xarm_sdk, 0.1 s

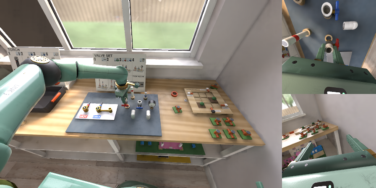R 237 -531 30, 98 -20 -7, -20 -98 -3, 110. L 557 197 94, 1 0 -100, -99 13 -1, 25. Camera 146 14 596, 69 12 -72, 18 -98 0
right.set_servo_cartesian([237.2, -531.4, 30.0, -153.6, -85.5, -38.1])
right.set_gripper_position(850)
left.set_servo_cartesian([557.1, 196.9, 94.5, -179.6, -0.2, -97.5])
left.set_gripper_position(191)

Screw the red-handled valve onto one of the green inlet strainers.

right.set_servo_cartesian([236.9, -531.0, 30.4, -153.7, -85.5, -38.0])
left.set_servo_cartesian([545.9, 232.4, 117.1, -179.7, -0.3, -97.5])
left.set_gripper_position(113)
